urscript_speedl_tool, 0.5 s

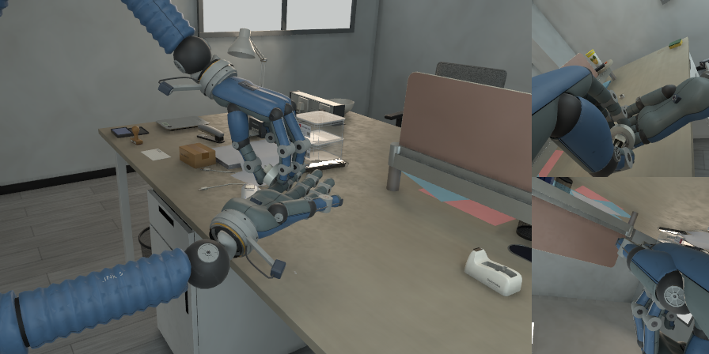R 98 288 888, 44 -82 38, 33 54 78, 45, tips 92 165 119, 46 229 155, 8 245 162, -30 231 155. L 27 361 939, 27 95 -13, -85 30 44, 34, tips 26 -40 198, 42 -98 200, 11 -101 199, -18 -66 94. Camera 625, 1 37 93, 100 -2 0

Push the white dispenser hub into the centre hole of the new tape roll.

speedl(in_tool([0.018, 0.005, -0.008, 0.00, 0.13, 0.08]), a=5) # right
rq_move(180) # right
set_thumb([0.000, 0.000, 0.000]) # right
set_index([0.000, 0.000, 0.000]) # right
set_middle([0.000, 0.000, 0.000]) # right
set_ring([0.000, -0.003, 0.004]) # right
speedl(in_tool([0.001, -0.006, 0.000, -0.17, -0.01, 0.01]), a=5) # left
rq_move(235) # left
set_thumb([-0.001, -0.005, -0.001]) # left
set_index([0.000, 0.006, -0.001]) # left
set_middle([0.000, 0.006, 0.000]) # left
set_ring([-0.001, -0.003, -0.006]) # left
